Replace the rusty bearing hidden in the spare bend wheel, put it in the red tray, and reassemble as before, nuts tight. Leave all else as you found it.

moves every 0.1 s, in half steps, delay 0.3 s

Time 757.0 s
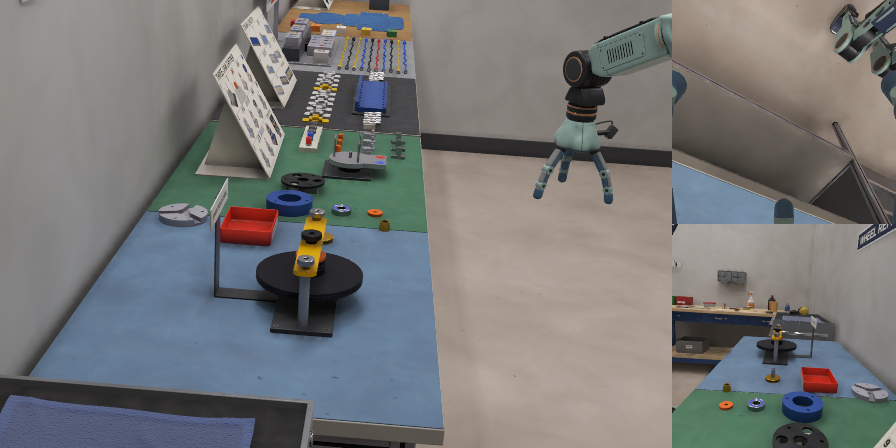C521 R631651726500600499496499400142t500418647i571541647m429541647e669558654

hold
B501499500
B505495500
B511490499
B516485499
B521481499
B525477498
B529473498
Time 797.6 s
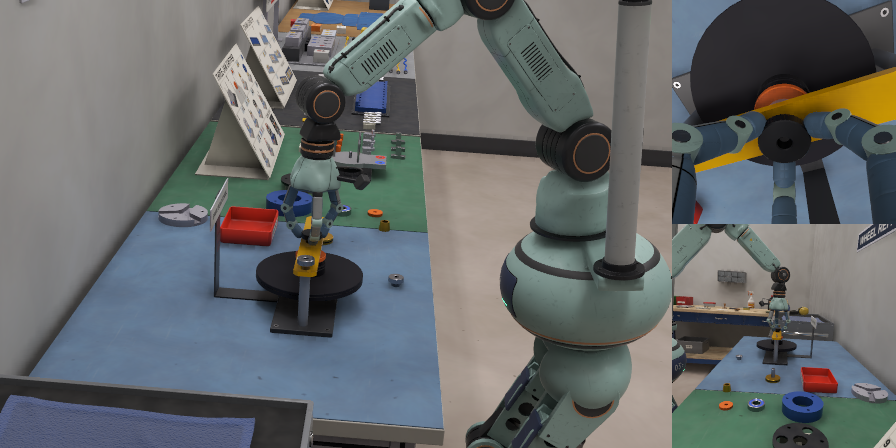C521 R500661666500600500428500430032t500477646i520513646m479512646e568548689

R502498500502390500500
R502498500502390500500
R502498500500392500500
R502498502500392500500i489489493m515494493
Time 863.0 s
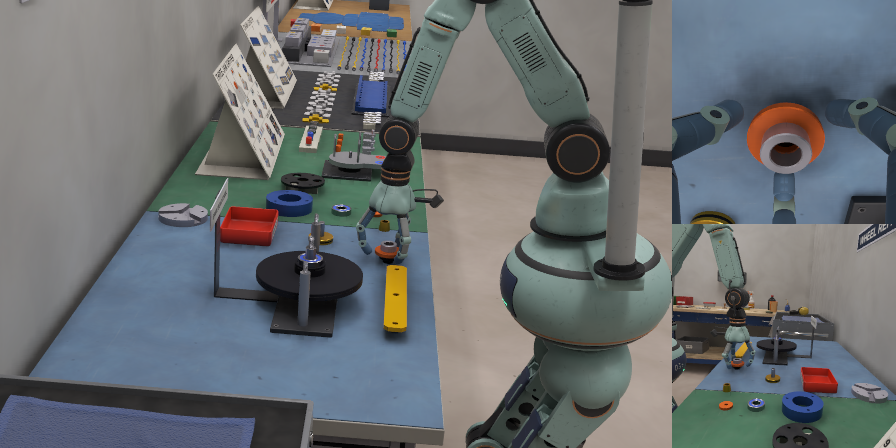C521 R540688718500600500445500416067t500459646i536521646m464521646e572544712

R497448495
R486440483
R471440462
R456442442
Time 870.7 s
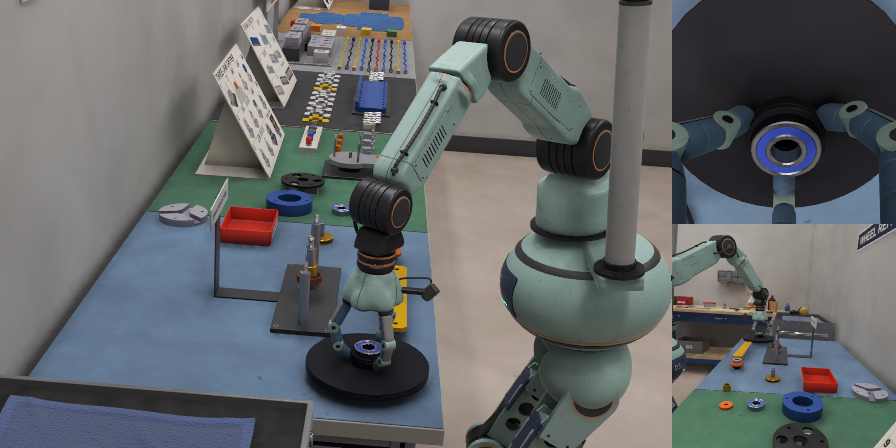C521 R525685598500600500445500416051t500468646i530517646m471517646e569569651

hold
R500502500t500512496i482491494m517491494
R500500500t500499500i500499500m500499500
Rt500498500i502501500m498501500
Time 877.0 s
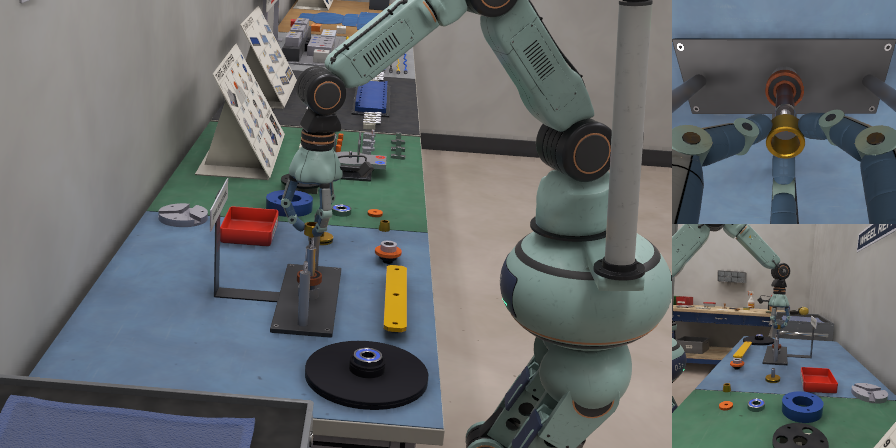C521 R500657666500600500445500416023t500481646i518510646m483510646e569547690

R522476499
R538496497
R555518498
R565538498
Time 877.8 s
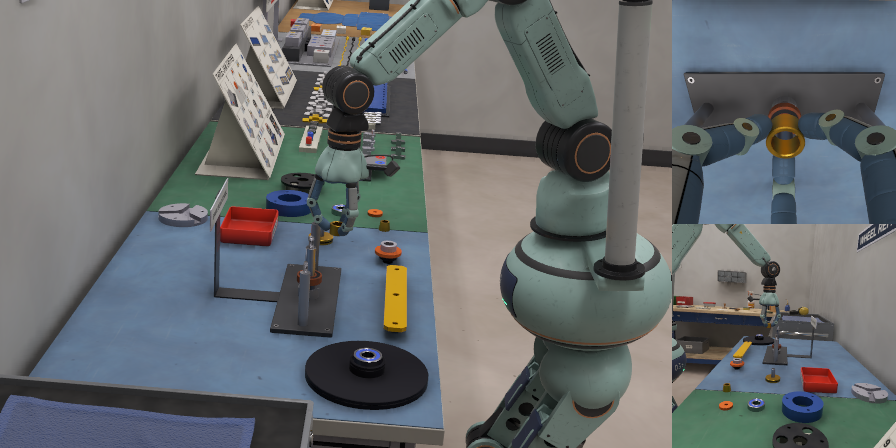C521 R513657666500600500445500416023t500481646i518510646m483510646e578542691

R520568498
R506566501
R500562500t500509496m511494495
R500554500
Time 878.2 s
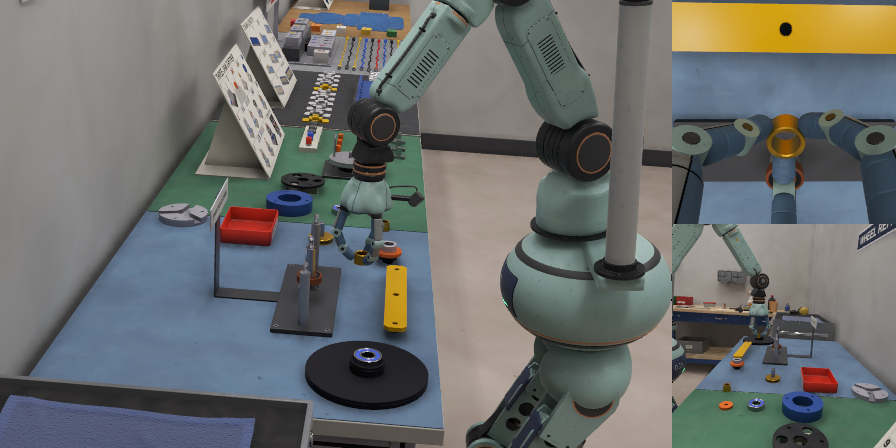C521 R524671665500600500445500416023t500482646i518510646m483510645e577542689

R500548500
R500538500
R500530500t500507497i490493495m509496496
R500522500t500506498i492494496m507497497
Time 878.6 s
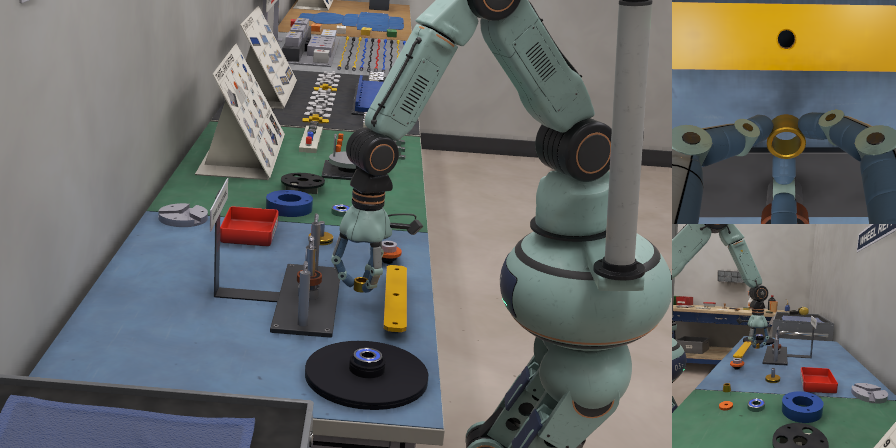C521 R524684665500600500445500416023t500482645i518510646m483510645e569548686

R500514500
R500506500
hold
hold
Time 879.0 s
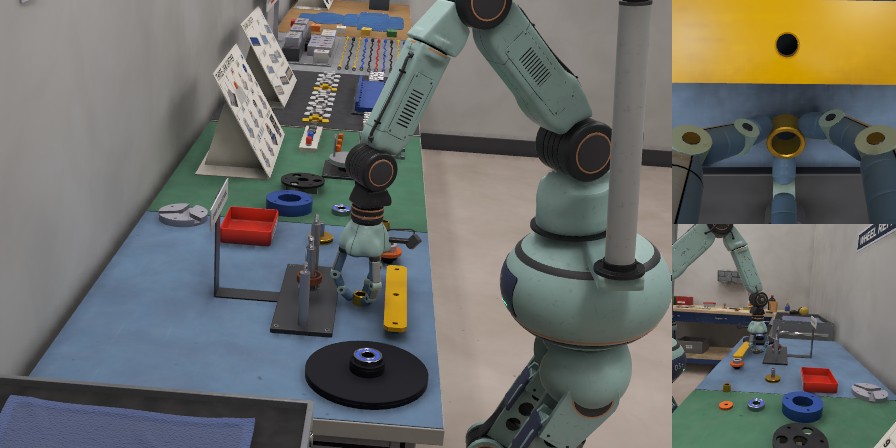C521 R524690665500600500445500416023t500482646i518510646m483510646e565552684

R500498500t500503499i496497498m504498499
R500496500t500499500i500499500m500499500
Rt500498500i502501500m498501500
Rt500496500i503502500m497502500
Rt500492500i506504500m494504500
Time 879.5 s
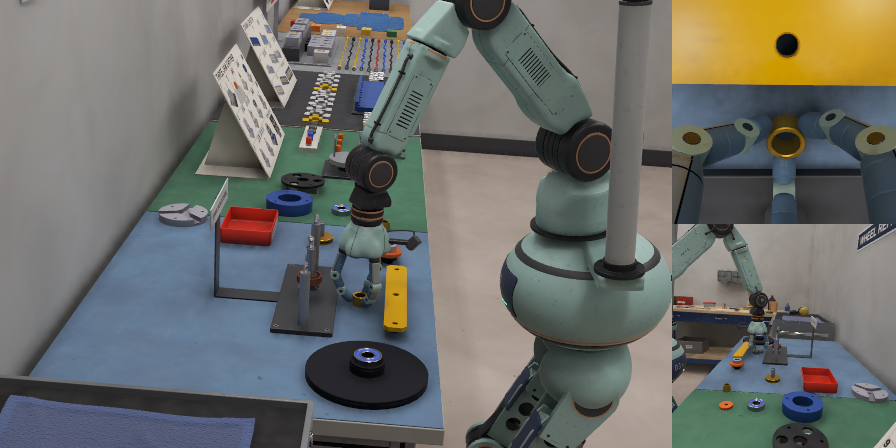C521 R524690665500600500445500416024t500482646i518510646m482510646e565552684

Ri505503500
hold
hold
R500490500
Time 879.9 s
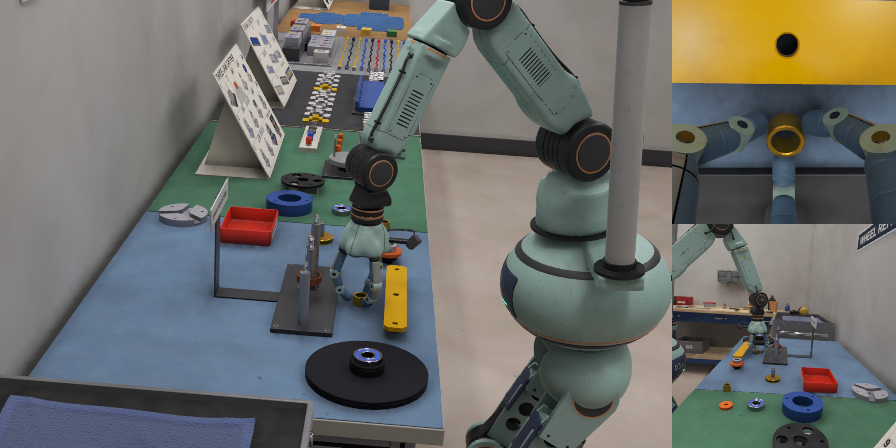C521 R524690665500600500445500416032t500476646i521512646m479512646e565552684

R500476500
R500454500
R502436502t500498500i501501500m499501500
R500418500t500490500i508505500m492505500
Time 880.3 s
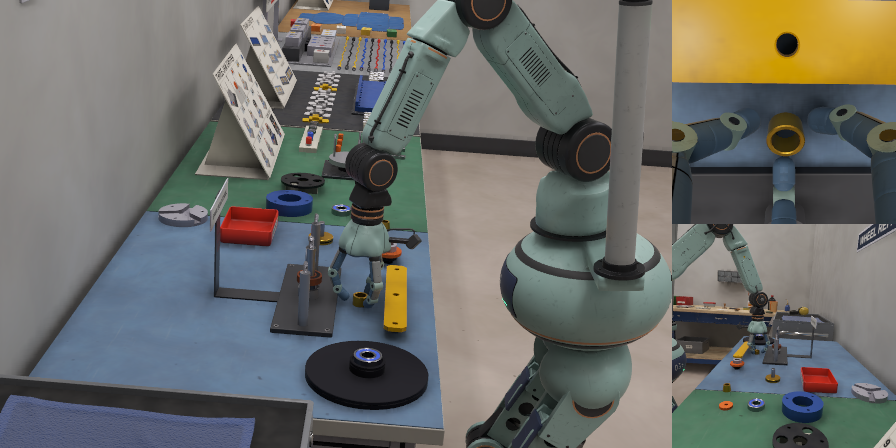C521 R524689665500600500445500416041t500472646i525514646m475514646e565552684

R496404501t500491500
R480406502
R455416502
R433434503
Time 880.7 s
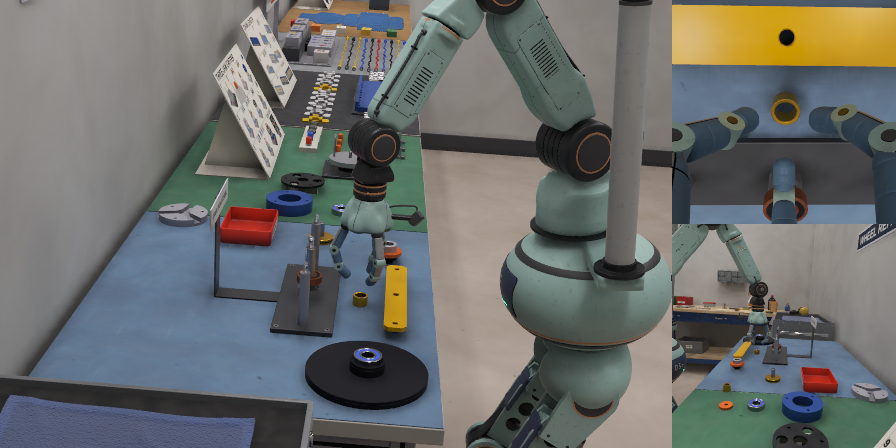C521 R524675665500600500445500416046t500469647i527515646m473516646e574545688

R417454504
R419476504
R429496504
R451522503
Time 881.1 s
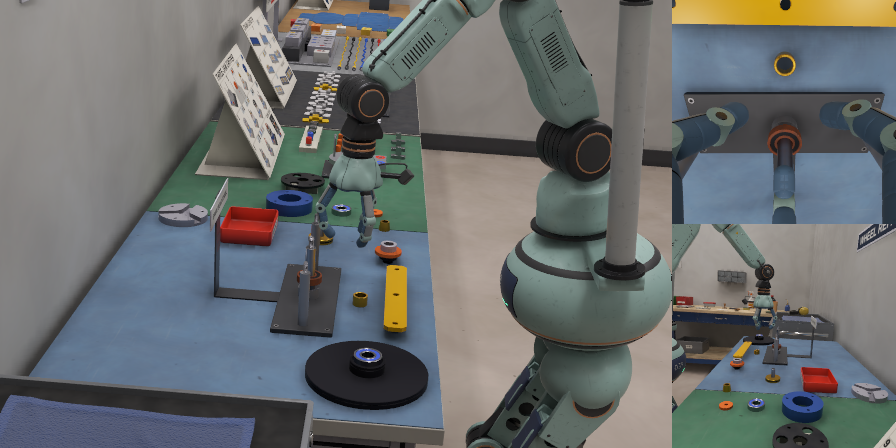C521 R516657666500600500445500416059t500463646i533519646m468519646e579541691

R472546502
R488568501
R496580499
R500578500
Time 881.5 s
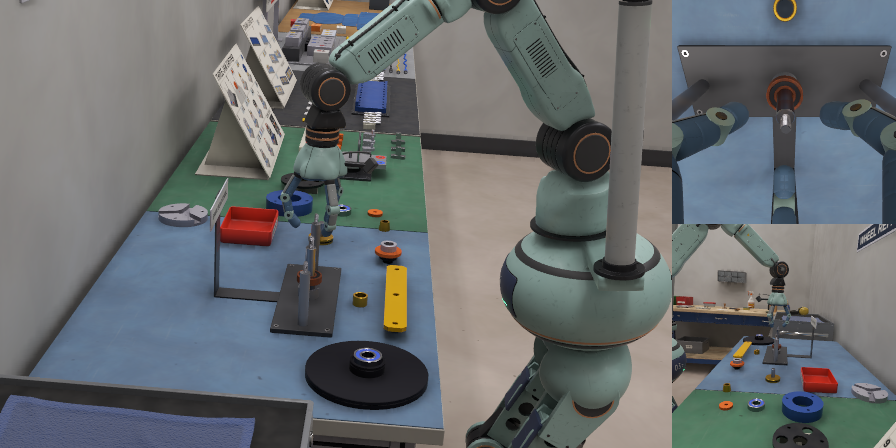C521 R501656666501600500445500416059t500463646i533519646m467519646e570547690

R502568500
R502550500
R500534500
R500520500
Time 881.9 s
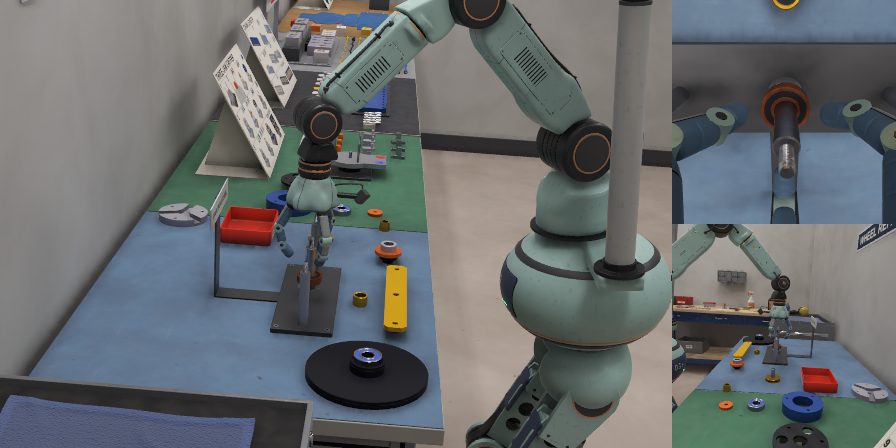C521 R499672666501600500445500416059t500463646i533519646m467519646e563553688

hold
hold
Rt500501500i499499500
R502504500t500505500i491495500m509495500
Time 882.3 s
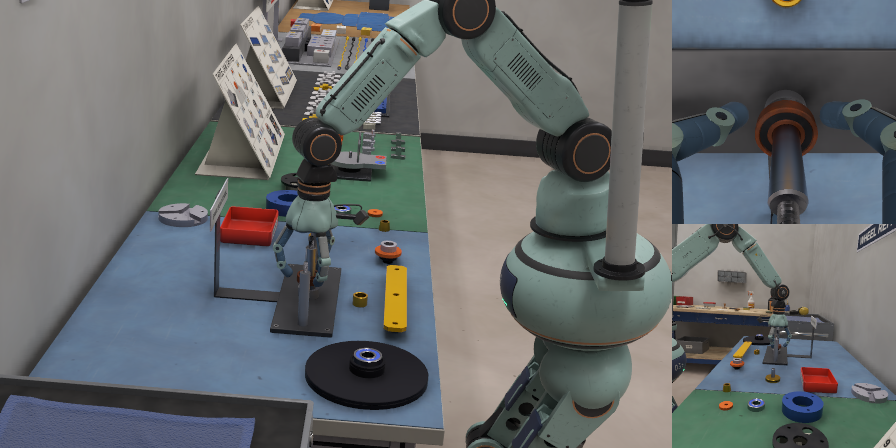C521 R499680666500600500445500416059t500463646i533519646m467519646e559557687

R502506500
Rt500505500i496498500m504498500
Rt500505500i501500500m503498500
R500500500t500502500i499499500m500499500
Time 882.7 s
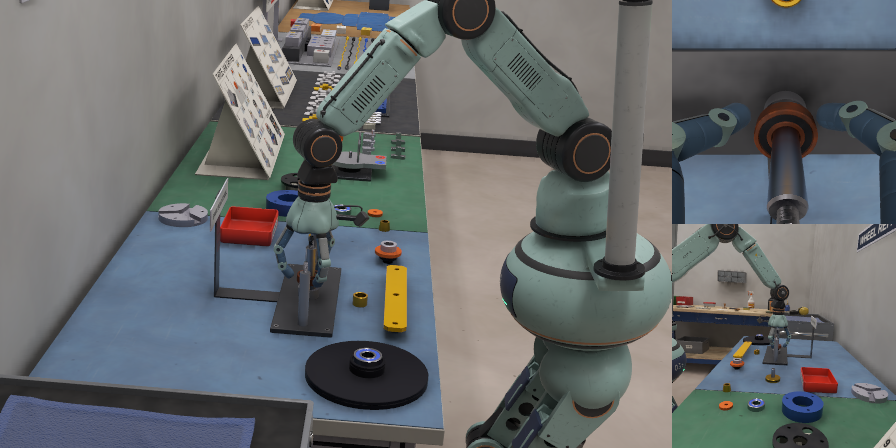C521 R500681666500600500445500416051t500466646i528516647m471517646e559557687

Rt500502499i494496498m505497499
Rt500506498i488493496m510494497
Rt500510496i485492494m514492494
hold
Rt500509497m513493495
R500490500
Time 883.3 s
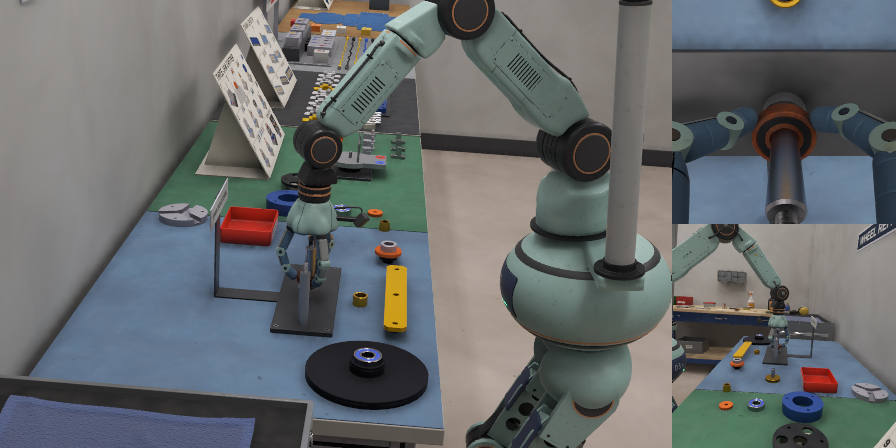C521 R500681666500600500445500416042t500471646i526514646m475514646e559557687

R500476500
R500462500
R500452500
R500444500
R500438500
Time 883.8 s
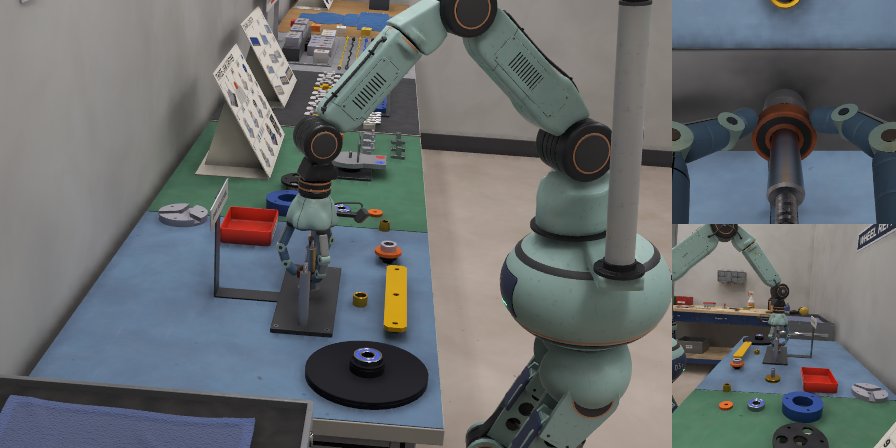C521 R500678666500600500445500416042t500471646i526515646m475514646e560556687

R500442500
R500448500
R500460500
R500472500
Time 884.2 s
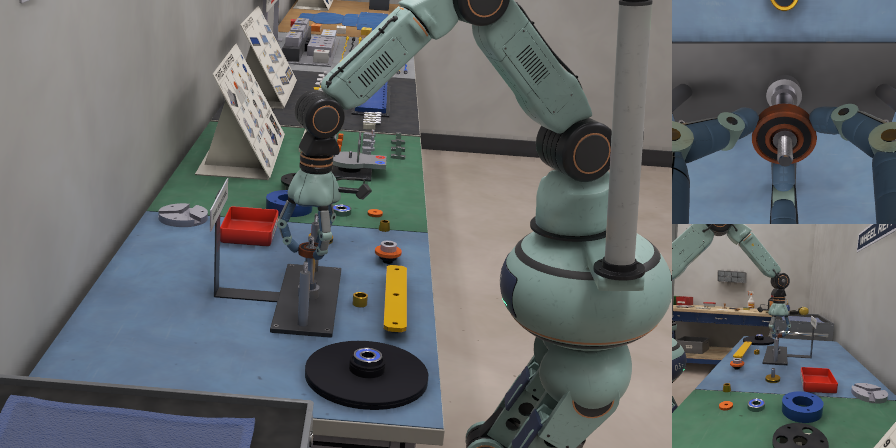C521 R499665666500600500445500416042t500471646i525515646m475514646e565551689

R500486500
hold
hold
R500484500
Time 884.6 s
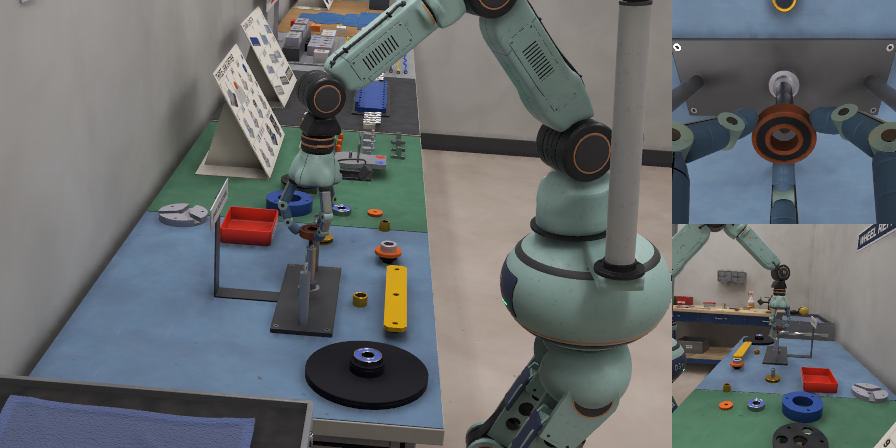C521 R500658666500600500445500416042t500471646i525515646m475514646e569548690

R499470504i487492495
R493464516
R487468532
R476482557
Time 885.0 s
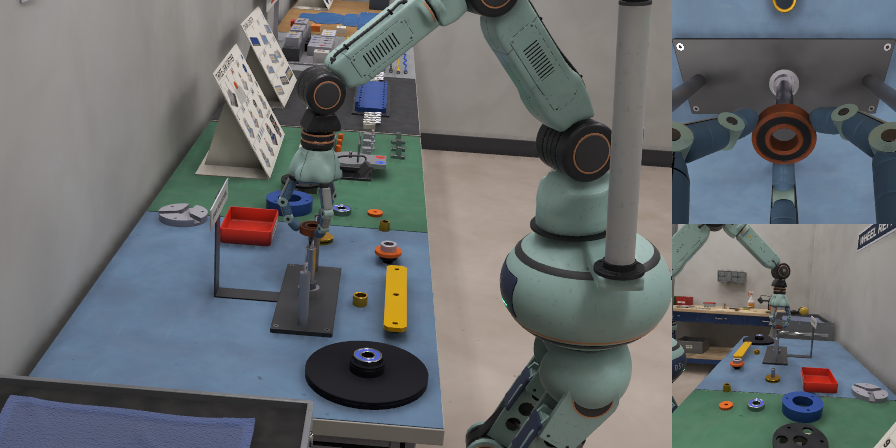C521 R499655666500600500445500416042t500471646i525515646m475514646e570547690

R468500577
R463514590
R459520600
R457522600
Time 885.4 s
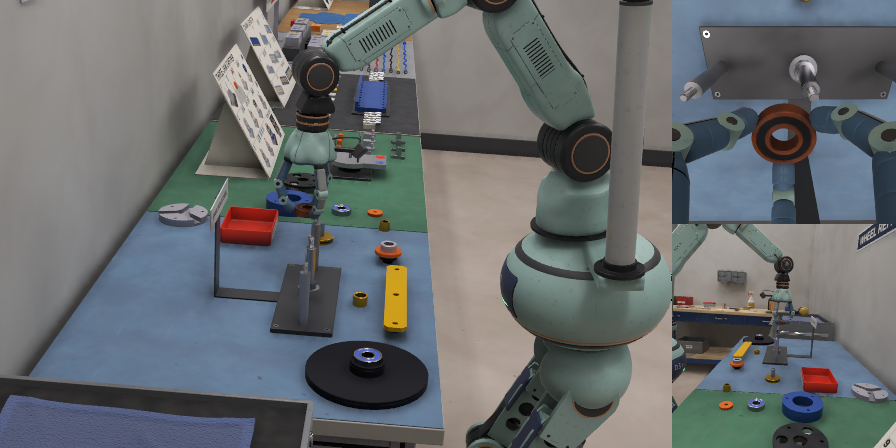C521 R496650675500600500445500416042t500471646i526514646m475514646e571546693

R459524600
R459524600502498502500
R459524600
R459526600
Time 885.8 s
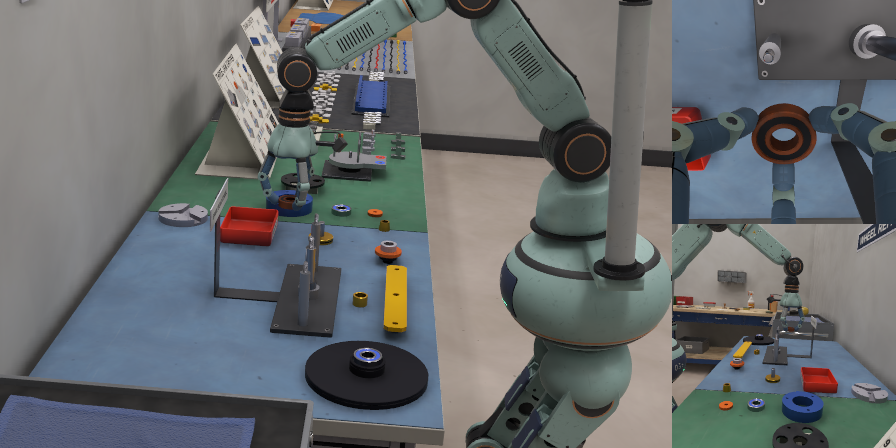C521 R487655696500600499445500416042t500471646i526514646m475514646e564550701

R459526600
R459528598
R460528595
R464530586
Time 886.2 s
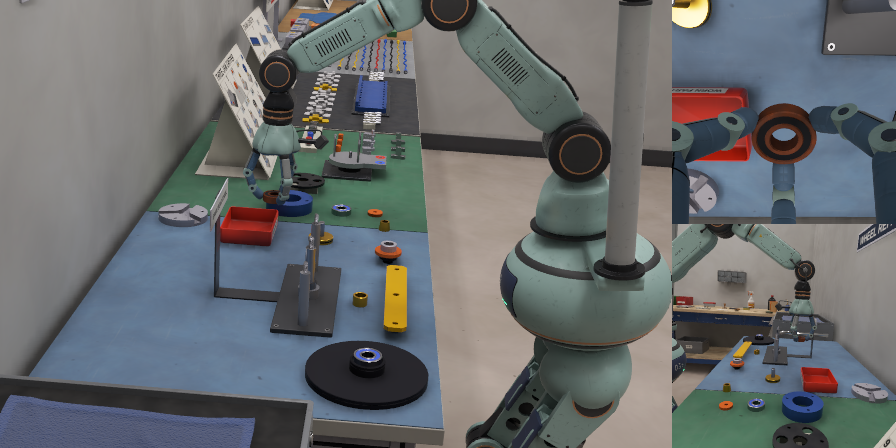C521 R478660718500600499446500416042t500471646i526514646m475514646e557557710

R470532575
R476534557
R482532539
R489528523
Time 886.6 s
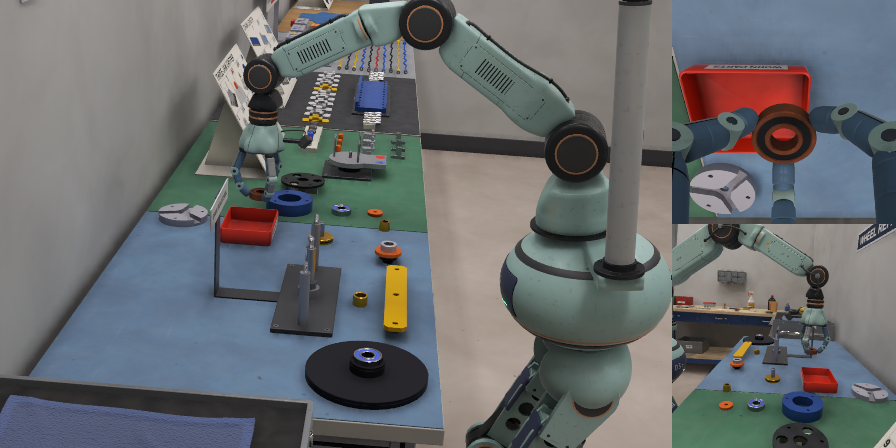C521 R470667738500600499446500416042t500471646i526514646m475514646e549568719

R496522509
R500514502
hold
hold
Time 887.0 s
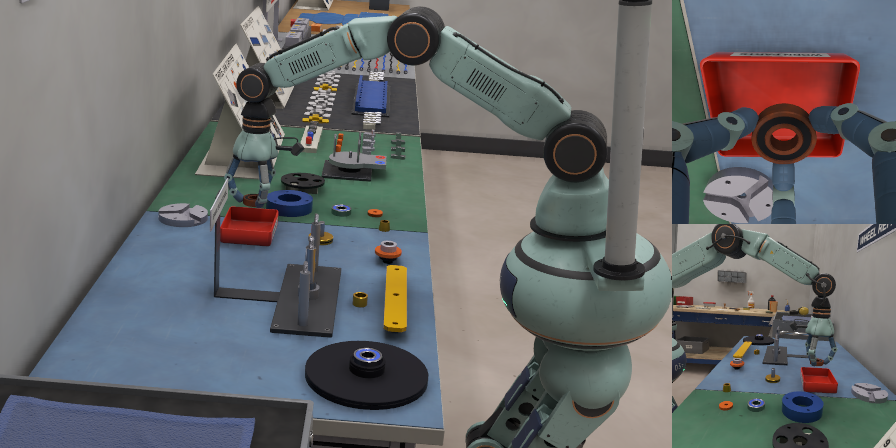C521 R467674746500600500446500416042t500471646i526514646m475514646e544577724

R500498498
hold
hold
R500510502
R503522503
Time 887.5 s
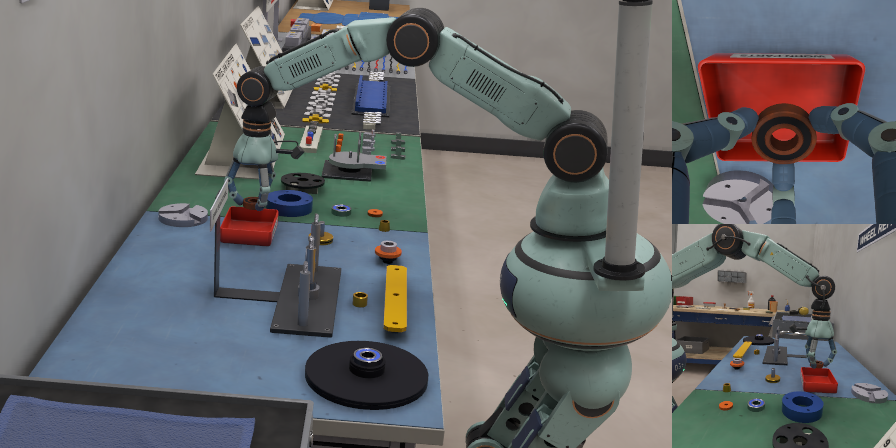C521 R467675746500600500446500416042t500471646i526514646m475514646e544578724

R503534505
R503540505
R503542503
R502538502
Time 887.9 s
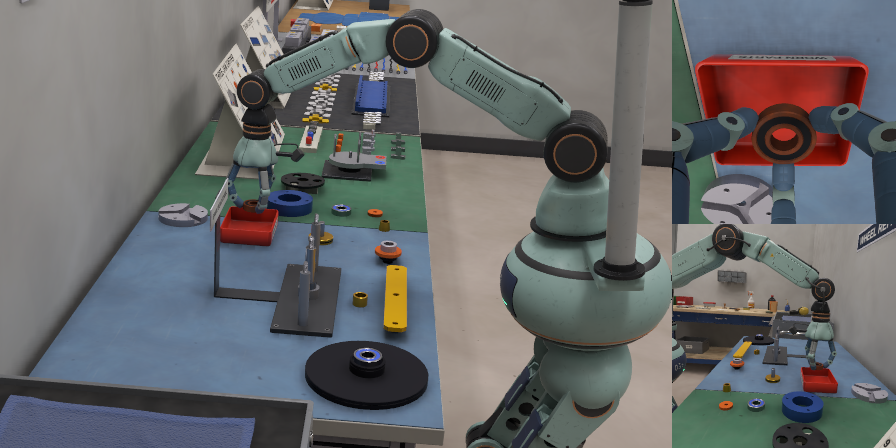C521 R467677746500600500446500416042t500471646i526514646m475514646e544578725

R500530500
R500524500
R500518500
R500512500
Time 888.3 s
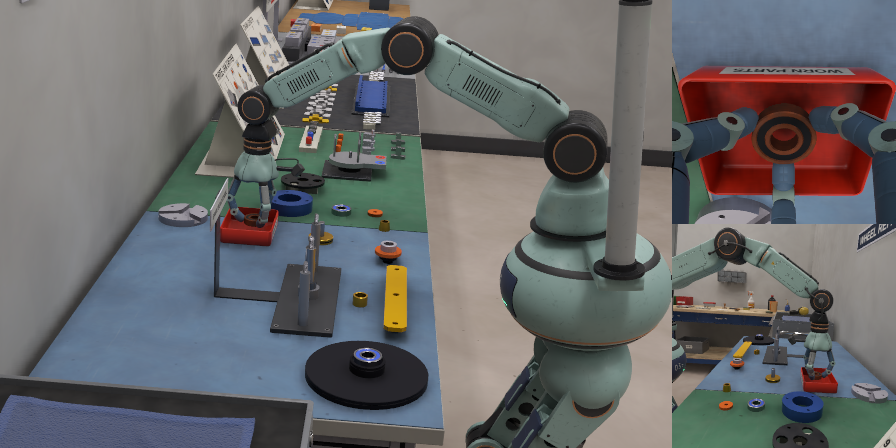C521 R468686747500600500446500416042t500471646i526514646m475514646e542582726

R500506500
hold
hold
R500500500t500504499i493496498m507496498
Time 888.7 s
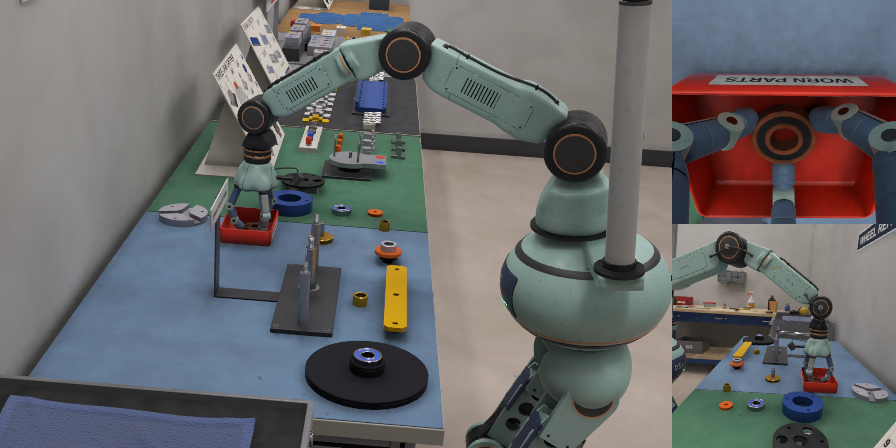C521 R468690747500600500446500416042t500471646i526514646m476514646e541585726

R500498500t500499500i500500501m501500500
Rt500498500i502501500m498501500
Rt500496500i503502500m497502500
Ri503502500m497502500
Rt500498500i503502500m496502500
R500496500t500499500m497502500
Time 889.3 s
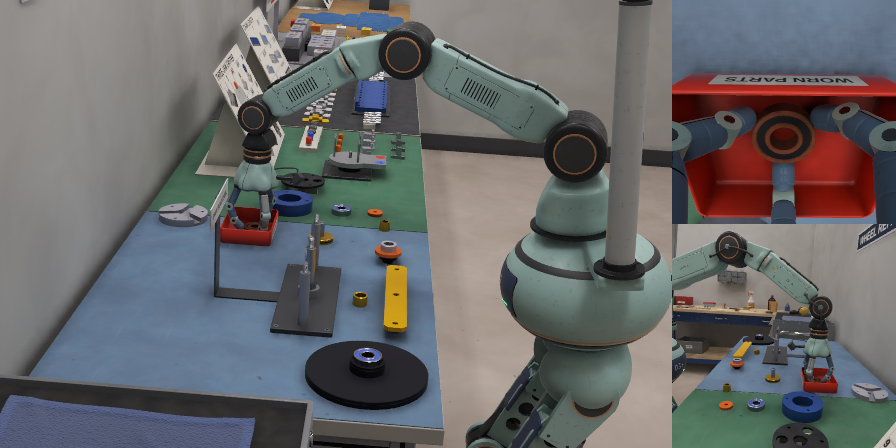C521 R468690747500600500446500416046t500468646i527515647m474515646e541585726

R500486500t500499500
R500472500t500496500i503503500m496503500
R500458500t500496500
R505450503
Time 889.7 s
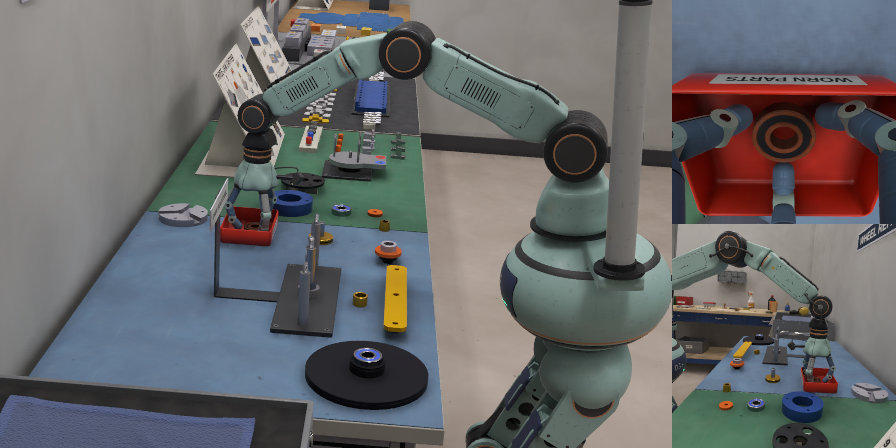C521 R468689747500600500446500416053t500466646i531517647m470517646e541584726

R520456516
R536464531i501500500
R553476545
R566486557
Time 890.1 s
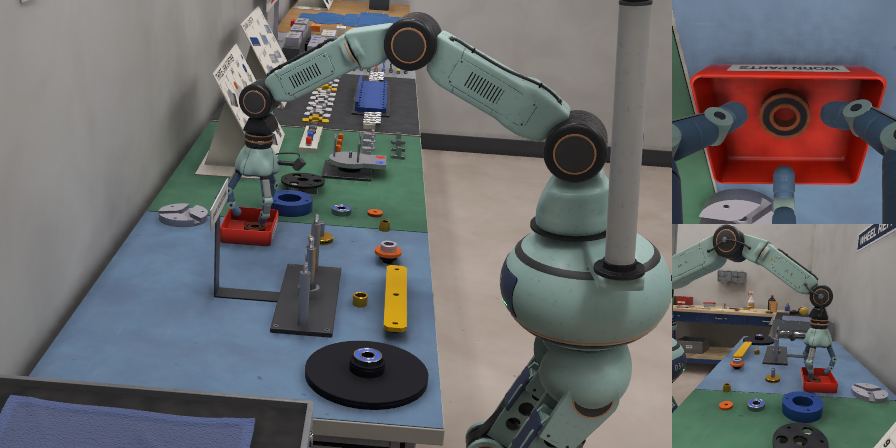C521 R468680748499600500446500416061t500462646i533520647m467519647e543580725

R576494563500502498500
R579498566
R579498568
R579498566
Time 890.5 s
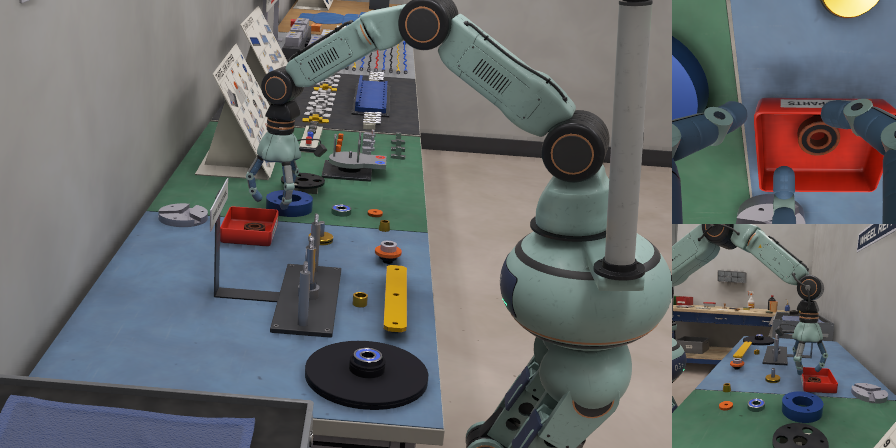C521 R481676758499600500446499416062t500462646i534519647m466520647e550570729

R579500566
R576502565
R569504558
R559508550
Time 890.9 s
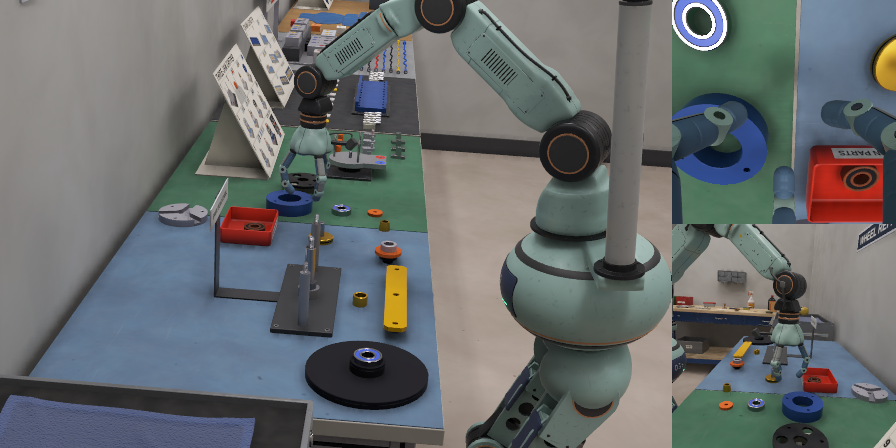C521 R498675772499600499445499416062t500462646i534519647m466520647e559563736

R546516539
R533522527
R520524516
R508520506
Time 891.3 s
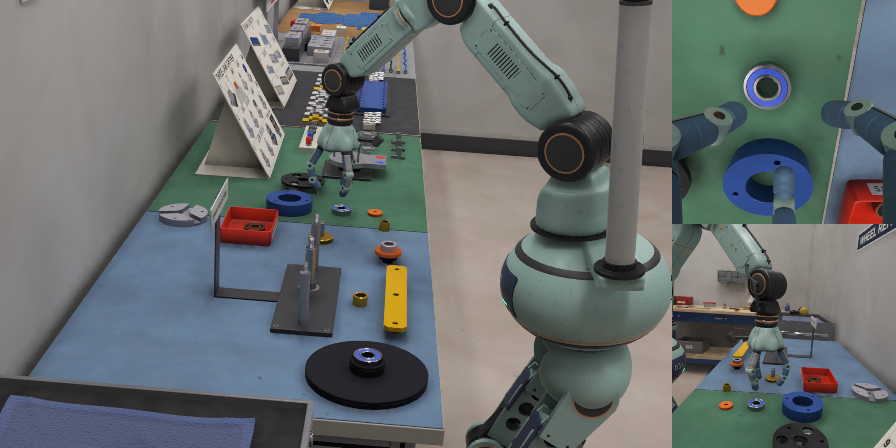C521 R512677784499600499445499416062t500462646i534519647m466520647e565559742

R502512502
R500504500502500500500
hold
hold
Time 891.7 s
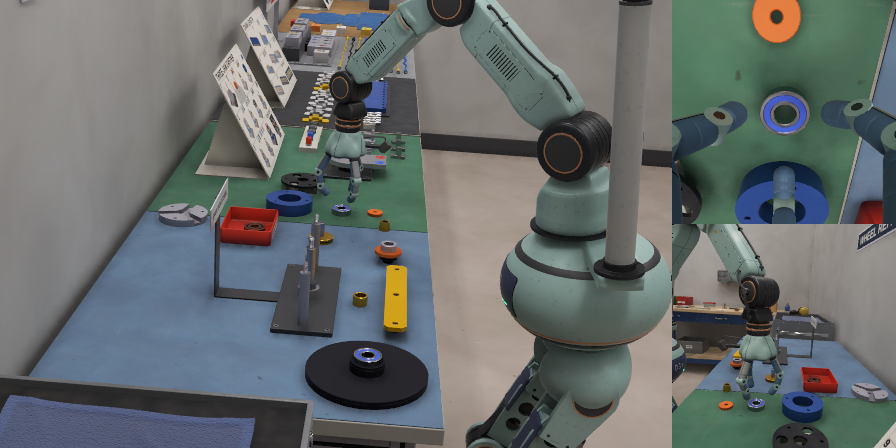C521 R516681787500600499445499416062t500462646i534519647m466520647e566561745

R500510500i499499500m501499500
R498522500t500503500i494497499m505497499
R498530498t500500501i499500500m501500500
R498532498
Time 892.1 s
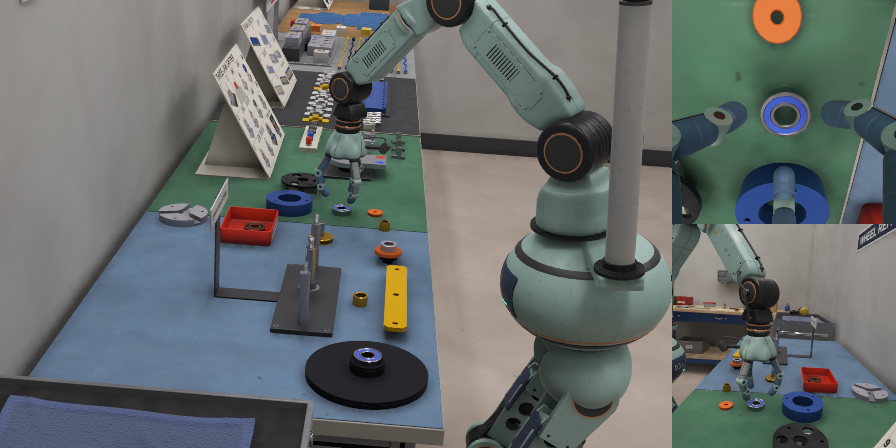C521 R516682787500600500445500416062t500462646i534519647m466520647e565561745

R500528500t500499500i502501500
R500522500t500506500i496497500m504497500
R500512500i496497500m504497500
R500508500t500505500i496497500m504497500
